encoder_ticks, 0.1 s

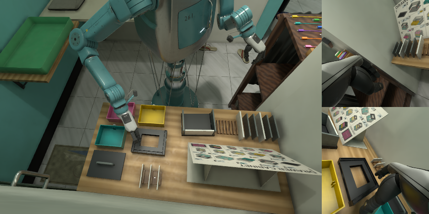R joints -48 43 27 113 36 -38 22, 260 -504 100, 1 -1 -100, 96 -28 2, 95, tips 15 -8 124, 21 102 126, 4 102 125. L joints 12 12 -35 132 -19 -106 41, 391 152 227, 8 7 -99, -96 -25 -9, 16, tips 15 -31 124, 21 -62 125, 4 -62 125. Torso joints 419. Base. Camera 601 -555 878, -40 26 -88, 63 77 -6
1501,2536,2361,3338,2460,1617,2296,95,15,-8,124,21,102,126,4,102,125,2185,2185,1653,3555,1828,845,2517,16,15,-31,124,21,-62,125,4,-62,125,419,0,0,2048

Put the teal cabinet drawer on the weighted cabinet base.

1487,2489,2418,3315,2448,1602,2331,95,15,-8,124,21,102,126,4,101,125,2185,2184,1653,3555,1828,844,2517,16,15,-31,124,21,-62,125,4,-63,125,419,0,0,2048
